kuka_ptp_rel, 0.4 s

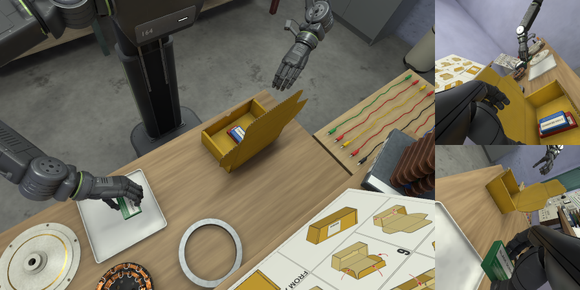R joints 68 84 -88 104 125 -38 -97, 467 -334 131, 42 2 -91, 10 99 7, 40, tips 12 13 104, 18 65 105, 4 65 106, -10 58 102, -24 64 92. L joints 108 85 -122 122 -44 33 116, 417 216 218, 14 -34 -93, -35 86 -37, 62, tips 13 -2 104, 17 -76 105, 4 -77 105, -10 -77 102, -23 -78 90. Torso joints 753. Base. Camera 724 -278 778, -36 32 -88, 57 82 6

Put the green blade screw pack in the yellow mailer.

R: PTP_REL {A1 5.36, A2 -6.87, A3 -7.25, A4 14.53, A5 -29.66, A6 7.34, A7 33.39}
R: GRIP(24.8)
R: SET_little({little_x 0.4, little_y -1.6, little_z 0.0})
L: PTP_REL {A1 0.18, A2 0.06, A3 0.08, A4 0.05, A5 -0.11, A6 0.17, A7 0.27}
L: GRIP(61.7)
SET_torso({t1 -1.3})
